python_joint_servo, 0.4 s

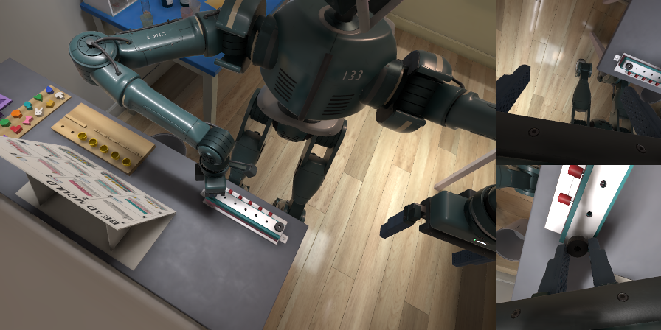R joints 92 45 -104 128 -97 80 -34, 338 -151 74, 0 -2 -100, 89 45 0, 25. L joints 128 49 -98 98 118 -107 51, 416 240 359, 0 1 -100, 0 -100 -1, 110. Torso joints 364. Base. Camera 635 -37 773, -50 -6 -86, -34 93 13
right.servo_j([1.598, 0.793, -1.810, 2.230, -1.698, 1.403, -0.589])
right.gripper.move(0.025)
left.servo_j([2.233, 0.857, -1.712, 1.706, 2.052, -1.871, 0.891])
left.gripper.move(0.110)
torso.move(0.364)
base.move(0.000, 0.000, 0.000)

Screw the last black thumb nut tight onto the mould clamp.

right.servo_j([1.580, 0.791, -1.788, 2.232, -1.701, 1.396, 0.279])
right.gripper.move(0.018)
left.servo_j([2.234, 0.857, -1.712, 1.699, 2.053, -1.875, 0.885])
torso.move(0.362)
